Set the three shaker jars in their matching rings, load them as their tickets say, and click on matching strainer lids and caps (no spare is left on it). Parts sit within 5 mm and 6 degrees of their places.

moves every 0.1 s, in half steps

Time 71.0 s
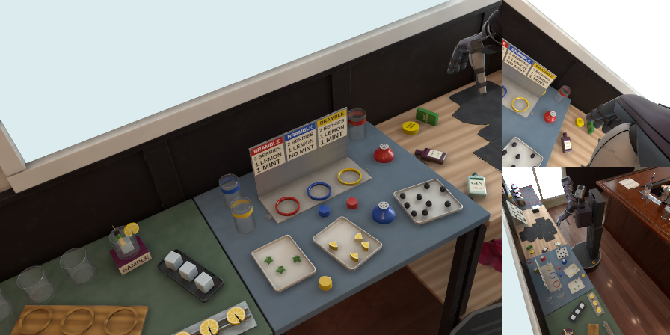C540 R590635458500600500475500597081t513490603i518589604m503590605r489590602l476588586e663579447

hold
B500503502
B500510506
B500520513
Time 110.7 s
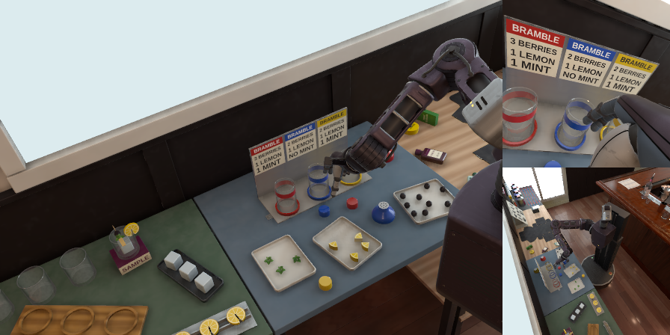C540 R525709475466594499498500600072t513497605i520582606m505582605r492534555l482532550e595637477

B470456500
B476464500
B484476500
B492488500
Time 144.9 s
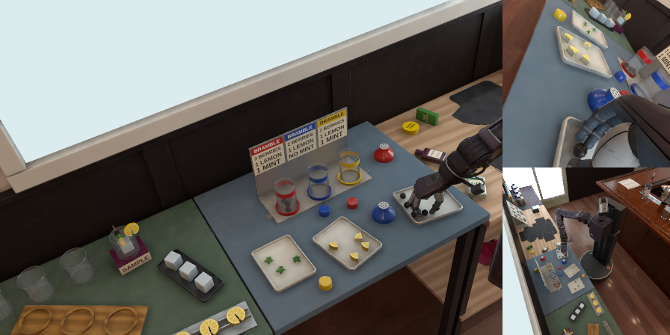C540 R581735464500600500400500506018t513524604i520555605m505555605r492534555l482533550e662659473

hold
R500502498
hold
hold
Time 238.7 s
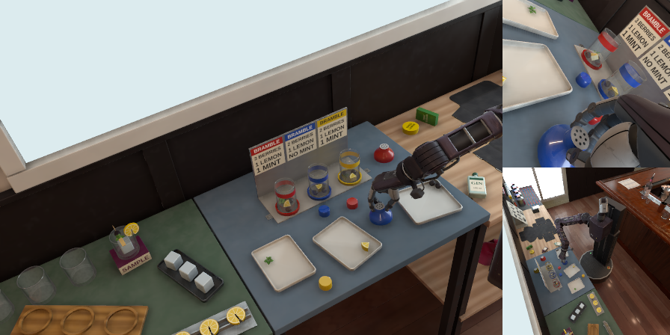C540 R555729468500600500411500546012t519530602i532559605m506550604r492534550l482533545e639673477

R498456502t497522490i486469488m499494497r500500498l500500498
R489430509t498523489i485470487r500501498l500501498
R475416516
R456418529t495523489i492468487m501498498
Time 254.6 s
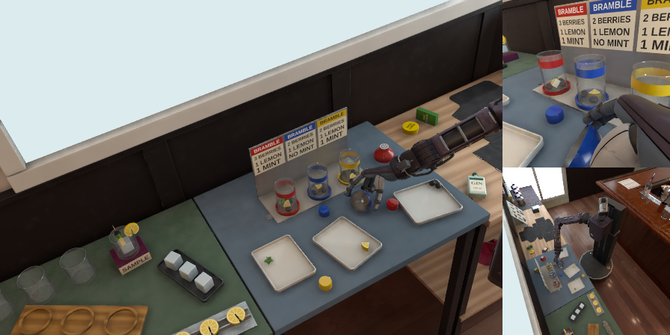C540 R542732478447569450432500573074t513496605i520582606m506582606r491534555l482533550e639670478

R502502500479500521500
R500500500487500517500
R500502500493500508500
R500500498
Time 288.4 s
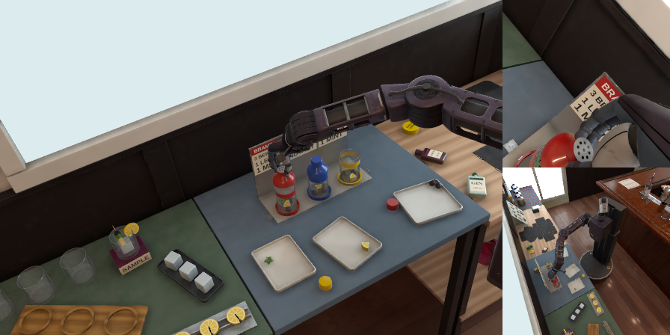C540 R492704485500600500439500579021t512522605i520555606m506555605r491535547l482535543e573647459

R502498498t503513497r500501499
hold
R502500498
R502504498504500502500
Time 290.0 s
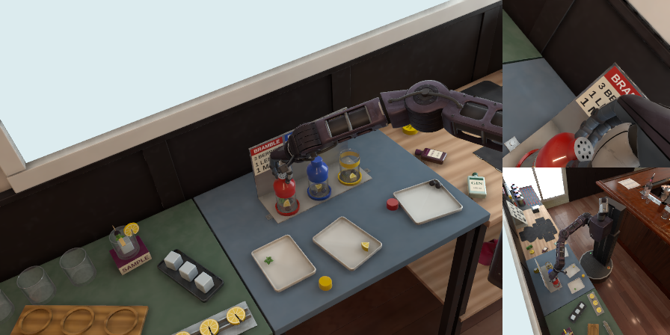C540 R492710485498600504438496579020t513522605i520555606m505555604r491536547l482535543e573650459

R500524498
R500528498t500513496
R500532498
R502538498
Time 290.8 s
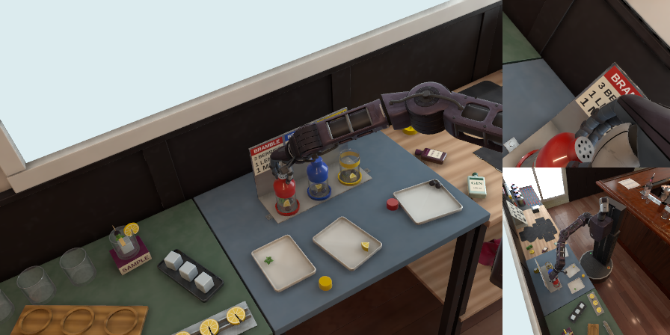C540 R492710485497600505439495579021t513521604i520555605m505555604r491535548l482534544e573650459

R496506502
Rt502509498i500496499m500498499
Rt502511498m500497499
Rt502512497i500495499m500496498r500501499l500501499
hold
Rt501505499i499498499m500498499
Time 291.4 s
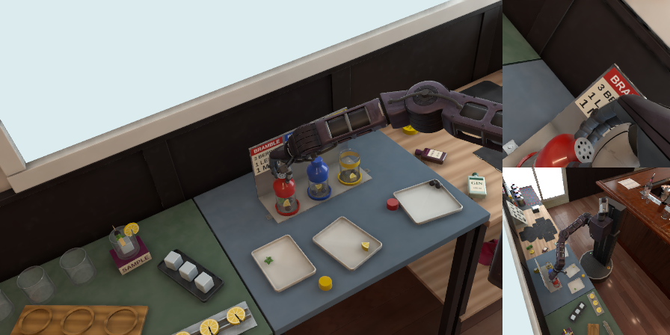C540 R491710485497600505439494579021t512521604i520554605m505555605r492535549l482535544e573650459

R500502500t500499500i500501500m500501500r500499501l500499501
Rt500497500i500503500m500503500r500499501
Rt500496500i500505500m500505500
Rt500493500i500509500m500508500r500500502l500500501
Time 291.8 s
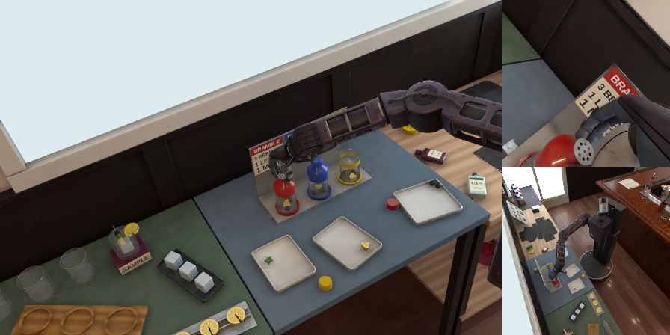C540 R491710485497600504439495579027t512517604i520557605m505558605r492535550l482534545e573650459

Rt500493500m500507501l500500502
Rt500494500i500505500l500500503
R500498496t500499500r500500502
Rt501502500
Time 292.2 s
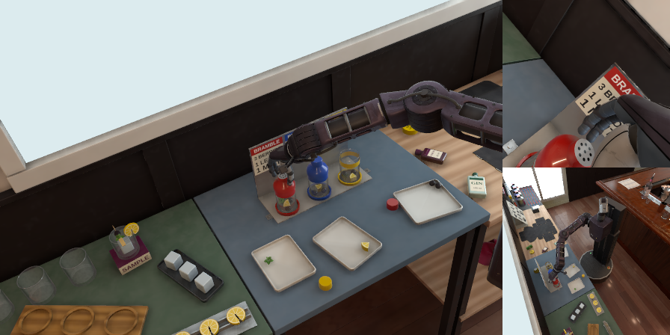C540 R491710485497600504439495579041t512511604i520564605m505564605r492535552l481534547e573650459

Rr500500502l500500501
Rr500500502
hold
Rl501500501
Rr500499501
Rt500499500i500502500m500502500
R500484498496500498500l500499501
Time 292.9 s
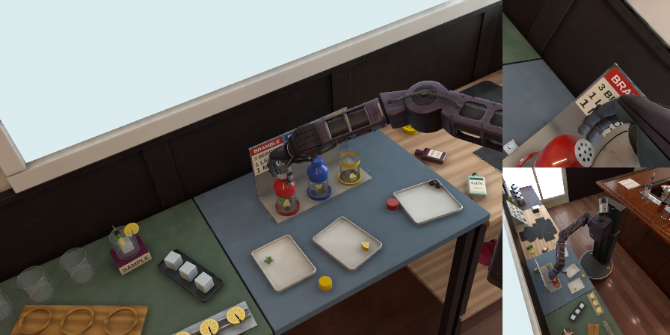C540 R491710485497600504439495579039t513513604i520565605m505565605r492534555l482534550e573650459

R500462500492498494500
R511446509494500494500
R527440522498502498500
R556454531500506500500
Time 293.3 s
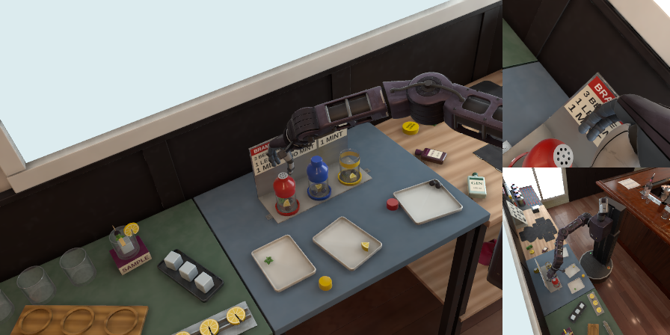C540 R494701487500600501439499579041t513513604i520566605m505566605r492534555l482533550e575644461

R582472533500508500500
R600492524500508500500
R605502514500508500500
R608510503500508500500
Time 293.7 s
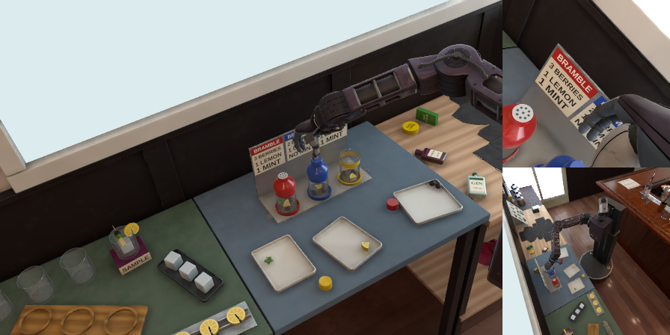C540 R513698493499600501443499582041t513513604i520566605m505566605r492534555l482533550e593637472

R608518495500510498500
R603526488498510498500
R601532484498508498500
R599538478500508498500
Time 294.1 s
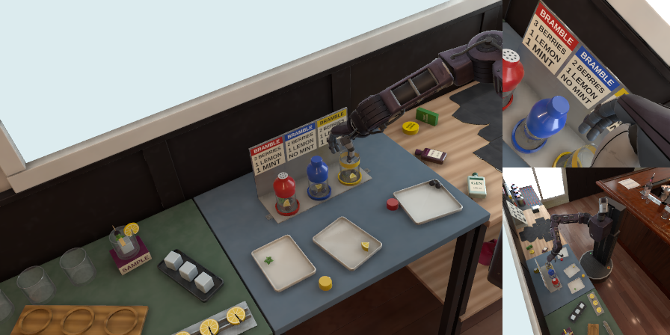C540 R535703491499600500449499586041t513513604i520566605m505566605r492534555l482533550e611636479

R595544474500510498500
R588554469500510500500
R580560465500508500500
R568568462500506498500
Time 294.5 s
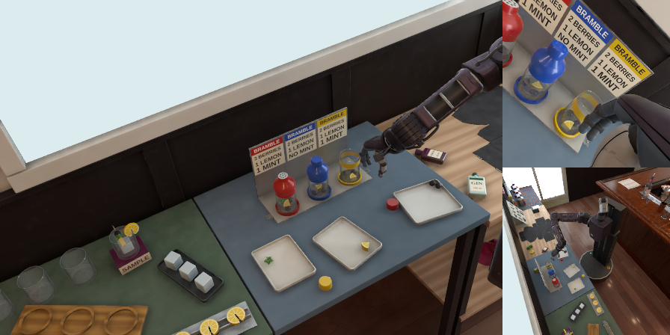C540 R551712486499600501454499589041t513513604i520566605m505566605r492534555l482533550e625642481

R554572459e514540503
R536564462e502534502
R522552469
R511532481
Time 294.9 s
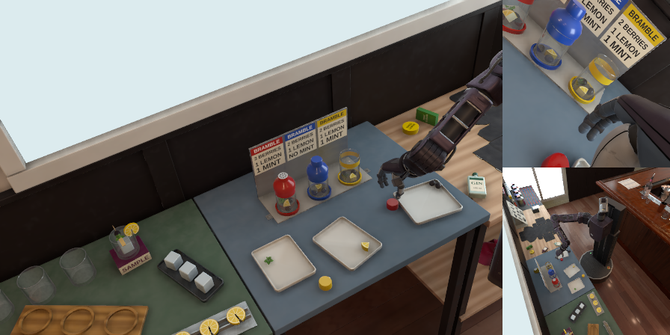C540 R562727477500600501456499590041t513513604i520566605m505566605r492534555l482533550e626650482

hold
hold
hold
hold
R498506496498508500500
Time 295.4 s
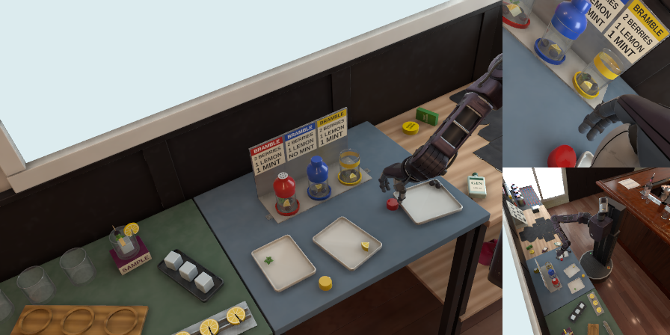C540 R562728477500600501456499590041t513513604i520566605m505566605r492534555l482533550e626651482

R498512494498514500500
R498520496500512500500
R500526498
R500528498
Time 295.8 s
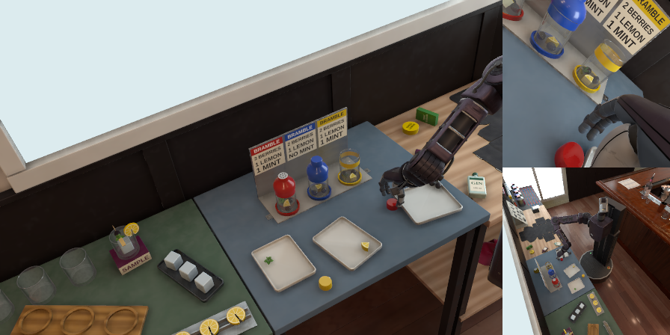C540 R562732476500600500463500593041t513513604i520566605m505566605r492534555l482533550e623654481

R500526498
R500516498
R500506498
R500500498
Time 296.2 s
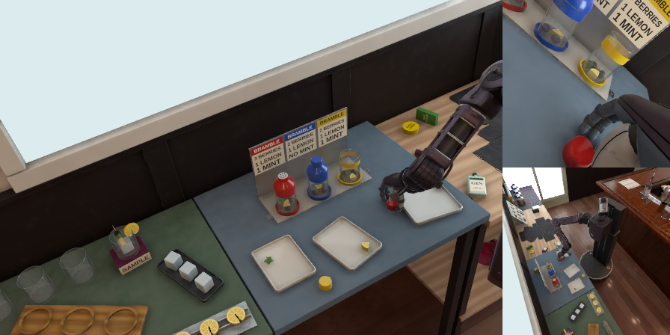C540 R562736476500600500462500593041t513513604i520566605m505566605r492534555l482533550e622656481

hold
Rt500505501i500495500m500495500
hold
Rt500505500i500495500m500495500
Rt500505500i500495500m500494500
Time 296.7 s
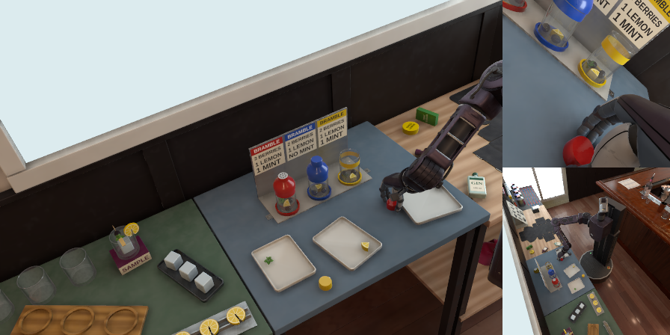C540 R562736476500600500462500593032t513517605i520562605m505562605r492534555l482533550e622657481

Rt500505500i500495500m500494500
Ri500495500m500494500
Rt500502499i500499499m500498499
Rt500508498i499498499m500497498r500500499l501500499
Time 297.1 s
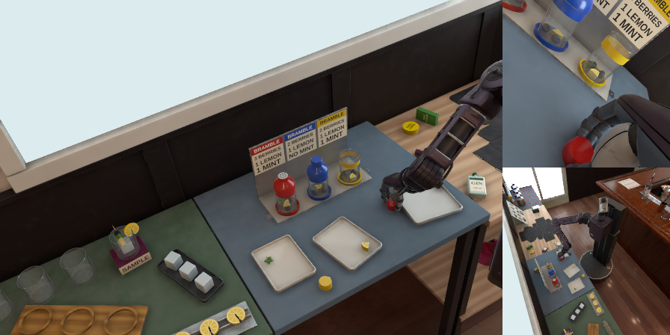C540 R562736476500600500462500593027t513518605i520558605m505558606r492534555l482533550e622656481

Rt501514497i499496499m500495498r500500498l501500498
Rt501516496i499494499m500493498r500500497
Ri499493499l501500498
Rm499492497r500500498l501500498
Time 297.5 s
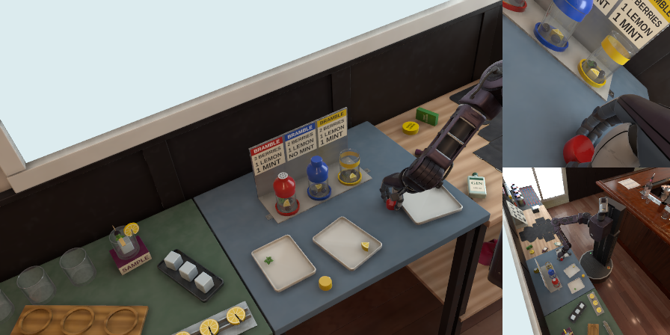C540 R562736476500600500462500593025t513521604i520558605m506559606r492534553l483533548e622657481

Rt501513497i499492498r500500498
Rr500500498l500500498
hold
R500496498r500500498l500500498
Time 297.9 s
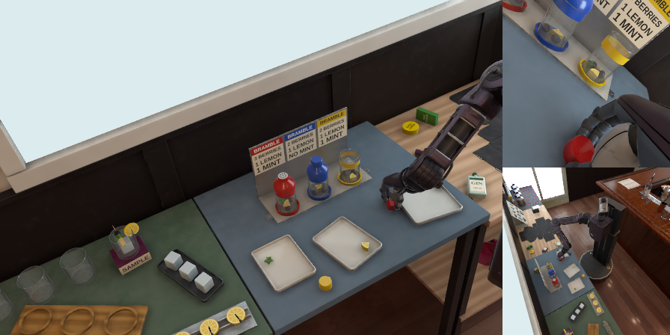C540 R562736476500600500462500593025t513520605i520558605m505558605r492533551l483533546e622657481

R500476498
R496450498
R486426499500498500500r500501498l500501499
R470410502500496500500
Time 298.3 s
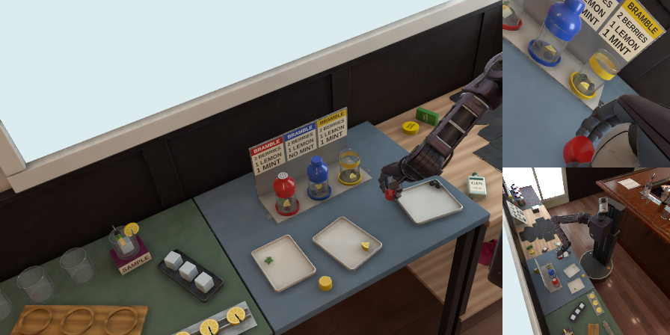C540 R561727476499600500462500592025t513520605i520558605m505558605r492533549l482533545e624651482

R448410503500494500500e476436495
R428418504500494500500e451422489
R412430507500494498500e433436482
R404440508500492498500t500514496r499501499l500501499e433456480
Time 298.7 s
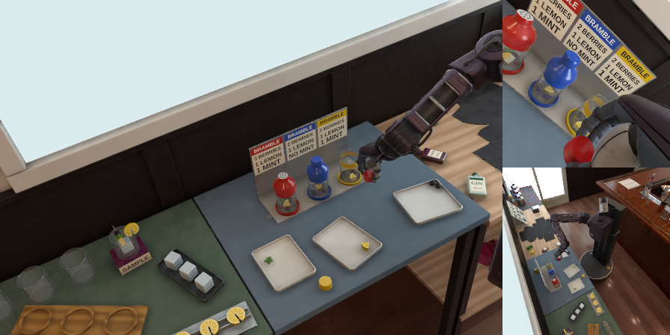C540 R545709478500600500457500590025t513520605i520558605m505558605r492534548l482534544e615637480

R400450508500492500500
R396456508500494502500
R392464511502494502500
R390470509502494502500
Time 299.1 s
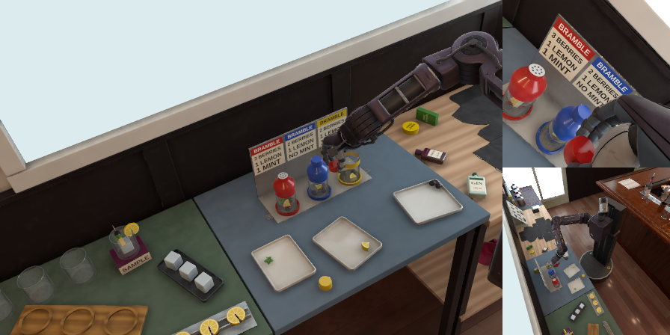C540 R526701481500600500454500589025t512520604i520558605m505558605r491535547l482535543e599634475

R390478509502494500500
R390484509500494500500
R394494510500494502500
R402504510
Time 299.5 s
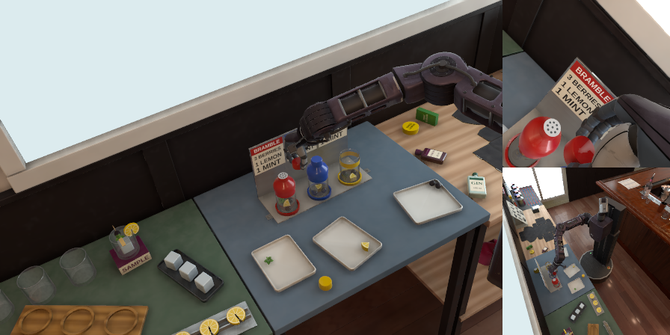C540 R503697483500600499450501586025t512520604i520558605m505558605r491535547l482535543e581638465

R430516506
R458524503
R482518501
hold
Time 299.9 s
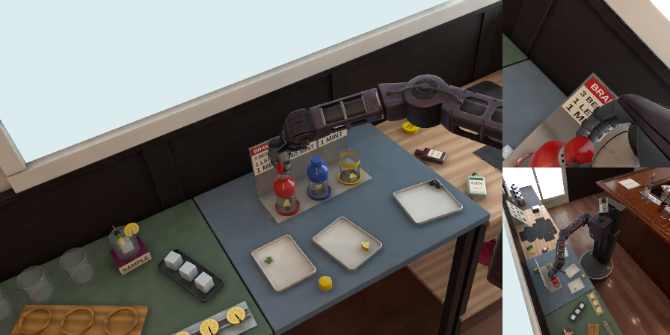C540 R492701485500600499449500586025t512520604i520558605m505558605r491535547l482535543e571645457

hold
hold
hold
R500500498
R500504498
